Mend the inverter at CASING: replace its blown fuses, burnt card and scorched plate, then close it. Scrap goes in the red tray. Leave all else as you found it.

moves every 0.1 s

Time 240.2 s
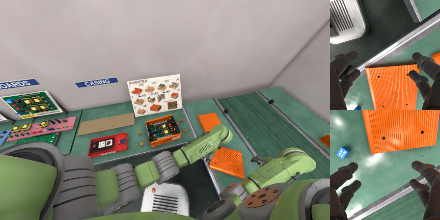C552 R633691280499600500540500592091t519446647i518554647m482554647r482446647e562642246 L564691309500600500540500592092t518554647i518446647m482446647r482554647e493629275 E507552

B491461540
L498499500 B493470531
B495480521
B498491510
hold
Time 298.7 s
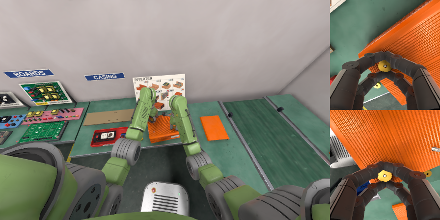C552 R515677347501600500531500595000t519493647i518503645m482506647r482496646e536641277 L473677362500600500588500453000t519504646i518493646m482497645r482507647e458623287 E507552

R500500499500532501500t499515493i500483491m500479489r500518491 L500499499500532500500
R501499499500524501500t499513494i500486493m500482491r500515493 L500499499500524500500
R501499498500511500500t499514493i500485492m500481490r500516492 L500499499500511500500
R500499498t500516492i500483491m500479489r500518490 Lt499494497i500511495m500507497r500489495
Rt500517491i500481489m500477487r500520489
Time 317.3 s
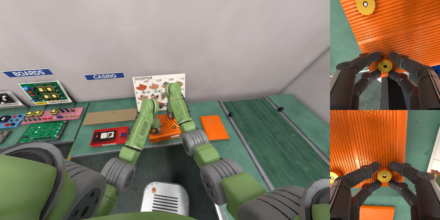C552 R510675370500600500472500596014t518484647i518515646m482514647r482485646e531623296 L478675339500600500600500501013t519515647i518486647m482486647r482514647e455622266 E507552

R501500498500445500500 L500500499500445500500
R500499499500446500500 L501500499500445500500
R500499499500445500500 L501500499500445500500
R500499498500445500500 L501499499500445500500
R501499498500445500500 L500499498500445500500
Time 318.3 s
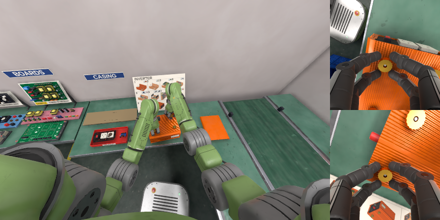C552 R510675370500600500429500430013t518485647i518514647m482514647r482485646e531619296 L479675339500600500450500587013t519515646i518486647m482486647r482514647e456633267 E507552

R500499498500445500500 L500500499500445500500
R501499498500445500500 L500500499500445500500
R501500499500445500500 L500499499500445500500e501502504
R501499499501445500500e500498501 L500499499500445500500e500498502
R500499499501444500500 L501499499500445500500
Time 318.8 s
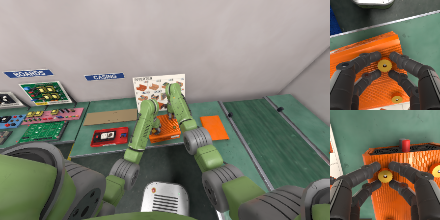C552 R510676370500600500524500403013t518485647i518514647m482514647r482485646e531617295 L478676339500600500400500501013t519515646i518486647m482486647r482514647e456636268 E507552

R500500498500445500500 L501500498500445500500
R500498499500445500500 L501499499500445500500
R501499499500445500500 L500500499500446500500
R501499499500445500500 L500500499500446500500
R501499499500445500500 L500499499500445500500
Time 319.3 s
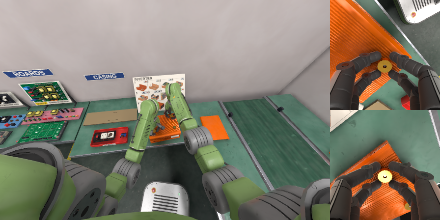C552 R510676370500600500596500472013t518485647i518514647m482514647r482485646e531614295 L478676339500600500448500415013t519515646i518486647m482486647r482514647e456640270 E507552

R500500498500445500500 L500499499500445500500
R500499498500445500500t500505500i500495500m500495500r500505500 L500499499500445500500t500495500i500505500m500505500r500494500
R500499499500445500500 L501499499500445500500
R500499499500452500500t500505500i500495500m500495500r500505500 L501499499500452500500t500495500i500505500m500505500r500494500
R500499499500463500500t500505500i500495500m500494500r500505500 L500499499501463500500t500495500i500506500m500505500r500494500
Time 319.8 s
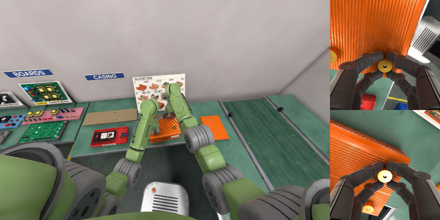C552 R510676370501600500575500566003t518490647i518510647m482510647r482490647e531611295 L479676339500600500544500410004t519510646i518490647m482490647r482509647e457641270 E507552

R501499499500476500500t500505500i500495500m500495500r500505500 L500499499501477500500t500495500i500505500m500505500r500495500
Rt500504500i500495500m500500499r500502500 L500499499500490500500t500499500i500502499m500502499r500498499
Rt500506497i500491496m500491496r500509496 Lt500495497i500509495m500509495r500490495
Rt500511495i500484492m500484493r500515493 Lt500488494i500518491m500518491r500482490
Rt500513494i500482491m500482492r500517492 L501500499t500490495i500515493m500515493r500484492
Rt500512494 Lt500489495i500517492m500516492r500482491
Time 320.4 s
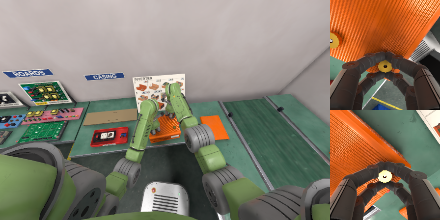C552 R510676370501600500560500580000t519495647i518506647m482505646r482494646e531610295 L478676339500600500562500421000t519506646i518494646m482495646r482506646e457641270 E507552

hold
R500499499500506500500 L500499498500506500500
R500499499500516501500 L500499499500517500500m500516493r500482492
R500499498501530501500 L500499499500530500500
R500499498501544500500t499512494i500482491m500482491r500517492 L500499499500543500500
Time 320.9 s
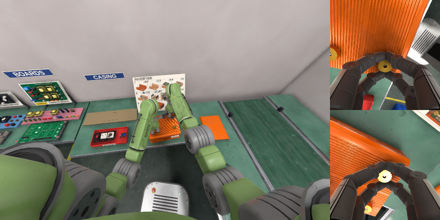C552 R510676370500600500583500556000t519495646i518506647m482506646r482495646e531611295 L478676339500600500533500405000t519505646i518494646m482495646r482505647e456640270 E507552

R500499499500551500500t499513494i500481490m500481490r500518491 L500500499500551500500r500482491
R500499499500553500500t499514492i500479488m500479488r500520489 L500500499500554500500t500488494i500519490m500518490r500480489
R500499499500554500500t500516492i500477487m500477487r500522488 L500499498500554500500t500487493i500521489m500520489r500478488
R500499499500554500500 L500499499500554500500t499485492i500523487m500522487r500476486
R500498499500554500500 L501500499500554500500
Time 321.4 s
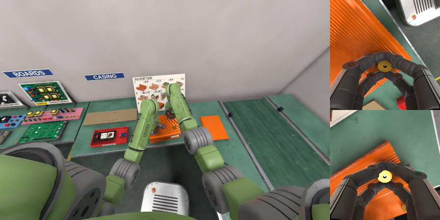C552 R510676370500600500592500460000t519495646i518505646m482505646r482495646e531615295 L478676339500600500437500422000t519505646i518494646m482495646r482505647e456636269 E507552

R500499499500554500500 L500500499500554500500m500522488
R500499499501554500500 L500499499500554500500
R500499499501555500500 L500499499500554500500
R500499499500555500500 L500499499500554500500
R500499499500554500500 L500499499500554500500
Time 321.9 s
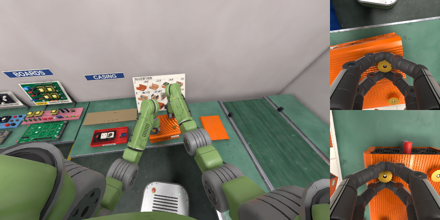C552 R510676370500600500513500401000t519495646i518505646m482505646r482495646e531619295 L478676339500600500401500513000t518505646i518494646m482495646r482505647e456632268 E507552

R500499499500554500500 L500499499500554500500
R501499499500554500500 L500499499500554500500
R501499499500554500500 L500499499500554500500
R501499500500554500500 L500499499500554500500
R501499499500554500500 L500499499500554500500
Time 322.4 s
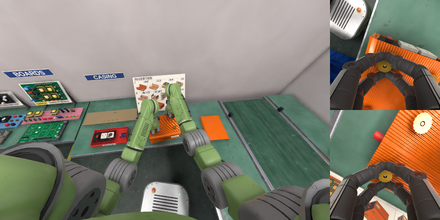C552 R510676370500600500423500436000t519495646i518505646m482505646r482495646e531621296 L478676339500600500459500591000t518505646i518494646m482495646r482505647e455628267 E507552

R500499499500554500500 L500499499500554500500
R500499499500554500500 L500499499500554500500
R500499499500554500500 L500500498500554500500
R500499499500554500500 L500500499500554499500
R500499499501554500500 L500499499500554499500e500499500
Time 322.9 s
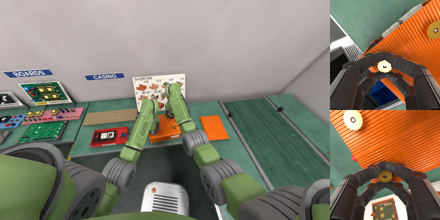C552 R510676370500600500405500532000t519495646i518505646m482505646r482495646e530623296 L478676339500600500556500583000t518505646i518494646m482495646r482505647e455623266 E507552

R501499499501554500500e500502501 L500499499500554500500
R501499499500554500500 L500499499501554500500e500501501
R501499499500555501500e500498501 L500500499501555500500
R501499499500554500500m500477487 L500500498500554500500e500503501
R500499499500550500500t500513493i500480489m500479489r500519489e500497500 L500499499500549500500t500488493i500520489m500519489r500479488
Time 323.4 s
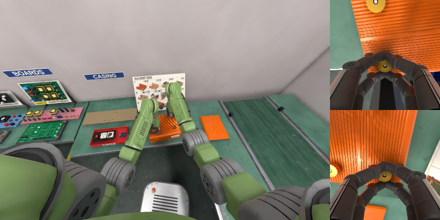C552 R510674370500600500477500597000t519497646i518504646m482504646r482496646e531623297 L478674339500600500600500496000t518505646i518494646m482495646r482505647e455620266 E507552

R500500498500541500500t499503497i500493495m500491495r500508495e500496500 L500499499500541500500t500496497i500509495m500508495r500490494e501505502
R500499499501529500500t499493500i500506500m500506500r500494500 L501499499500529500500t500506500i500496499m500496499r500504498
R501499498500517500500t499491500i500511501m500510501r500489501 L501499499500517500500t500509501i500491501m500491501r500509500
R500499498500502500500m500510501r500488502 L500499499500502500500i500492501
R500499499500486500500r500490502 L500499499500486500500i500494501m500493501
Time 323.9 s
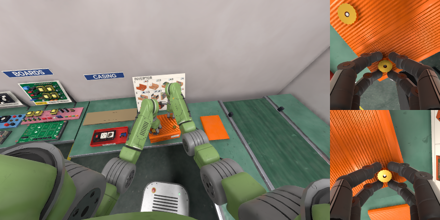C552 R510675370500600500509500600010t518487646i518513646m482513646r482487646e531624296 L478675339500600500594500465011t518514646i518487646m482487646r482513646e455622266 E507552

R501500499500470500500r500496501 L500499499500470500500i500498500
R501500499500456500500m500501500r500499500 L501499499500456500500m500499500
R501499498500447500500r500501500 L501500499500447500500
R500498498500445500500 L500500499500445500500
R500499499500445500500 L500499499500445501500
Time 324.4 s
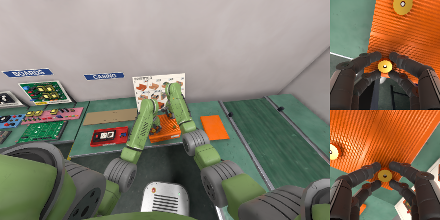C552 R510675370500600500429500570013t518486646i518515647m482515646r482485647e531622296 L478675339500600500586500550012t518514647i518486646m482486646r482514647e455627266 E507552

R500499499500445500500 L501499498500445501500
R501499499500445500500 L501499499500445500500
R501499499500445500500 L500500499500445500500
R500500499500445500500 L500499499500445500500e501506502
R500500498500445500500e500500501 L500499499500445500500
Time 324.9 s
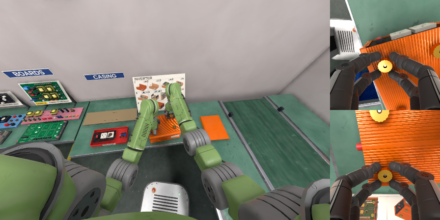C552 R510676370500600500403500474013t518486646i518515647m482515646r482485647e531620296 L478675339500600500500500600012t518514647i518486646m482486646r482514647e456632267 E507552

R500499498500445500500 L500499499500445500500
R501499499500445500500 L500500499500445501500e501506502
R500498500500444500500 L501499500500445501500
R501500499500445500500 L501500498500445500500
R500500498500445500500e500498500 L500499499500445500500e500502502
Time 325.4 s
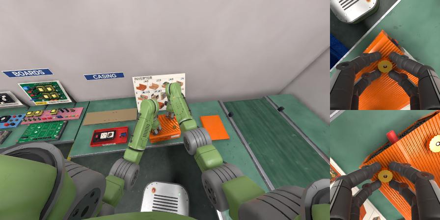C552 R510675370500600500473500404013t518486646i518515647m482515646r482485647e531618296 L478675339500600500414500551012t518514647i518486646m482486646r482514647e456636268 E507552

R501499498501445500500 L500499499500445500500
R500499499501445500500 L500500499500445500500e500500502
R501499498500445500500e500495501 L501500499500445500500e500499501
R500498499500445500500 L500499499500445500500
R500500499500445500500 L500500499500445500500
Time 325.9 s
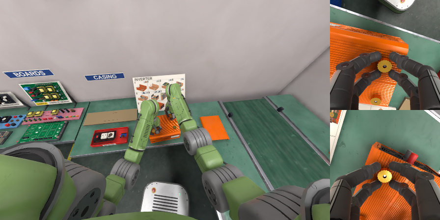C552 R510677370500600500569500428013t518486646i518515647m482515646r482485647e531618296 L478676339500600500412500452012t518514647i518486646m482486646r482514647e456637269 E507552

R500499500500445500500 L501499499500445500500
R501499499500445500500 L501499499500445500500
R501499498500445500500 L500499499500445500500
R501499498501445500500 L500499499500445500500
R500499499500445500500t500504500i500495500m500496500r500505500 L500499499500445500500t500495500i500504500m500504500r500495500
